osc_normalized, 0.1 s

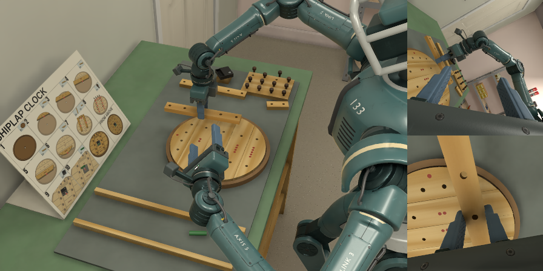R 539 -201 90, 0 -1 -100, -3 -100 1, 30. L 454 110 271, 26 -97 0, -62 -16 77, 73. Base. Camera 244 915 1054, 19 -71 -68, -97 -24 -1

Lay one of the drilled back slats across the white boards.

[-0.058, 0.129, 0.001, -0.008, -0.001, -0.018, 1.00, 0.000, 0.000, 0.000, 0.000, 0.000, 0.000, -0.33, 0.000, 0.000, 0.000]
